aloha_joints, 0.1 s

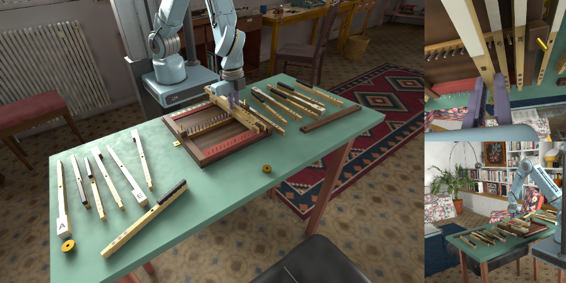R joints -19 34 -19 113 13 32 -22, 552 35 98, 15 0 -99, 0 100 0, 11. Torso joints 519. Base. Camera 1089 -361 479, -68 37 -63, 53 85 -8
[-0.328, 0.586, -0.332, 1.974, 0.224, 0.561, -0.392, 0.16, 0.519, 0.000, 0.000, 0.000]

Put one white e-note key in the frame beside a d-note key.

[-0.299, 0.601, -0.316, 1.985, 0.242, 0.528, -0.408, 0.00, 0.519, 0.000, 0.000, 0.000]
